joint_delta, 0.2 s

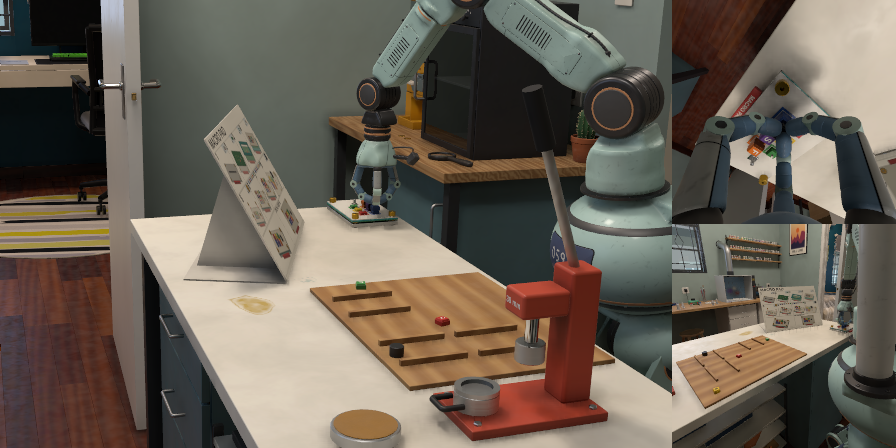R joints 55 46 92 9 38 -75, 292 -454 42, 0 0 -100, 98 21 0, 6, tips 0 -12 132, 10 5 132, -10 5 133. Torso joints 285. Base. Camera 1094 1587 590, -32 -91 -26, -95 32 2

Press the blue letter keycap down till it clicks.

R500500500500500500494t500503498i495497496m506497496
